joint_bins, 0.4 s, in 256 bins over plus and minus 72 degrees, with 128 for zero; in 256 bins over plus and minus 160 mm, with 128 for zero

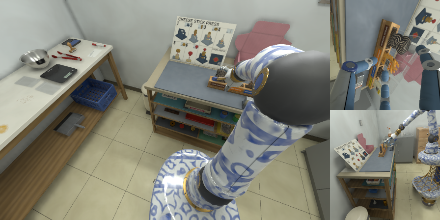R joints 7 8 -12 120 -4 10 15, 559 -183 959, 63 -26 -73, 62 -41 67, 73, tips 0 -28 147, 71 41 147, -19 12 146. Torso joints 423. Base. Camera 12 154 1437, 58 2 -82, 4 -100 0

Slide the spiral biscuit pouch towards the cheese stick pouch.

135 133 140 122 132 130 108 131 128 128 128 128 128 128 128 128 128 128 128 128 128
